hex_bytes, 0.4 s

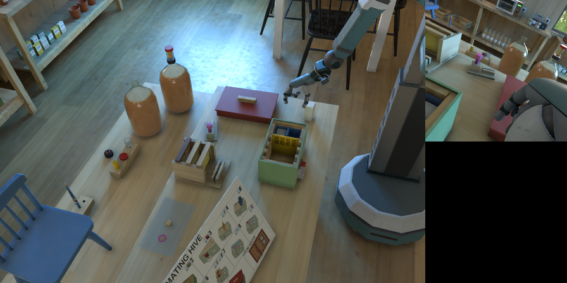R 260 1091 1189, -14 95 -29, -92 -1 40, 40, tips 15 9 124, 15 85 125, 6 43 74. Base. Camera 2065, -6 74 67, 100 8 0

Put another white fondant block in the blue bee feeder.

3CB66E7C67C77568B1942800800800800800800800800800800800800
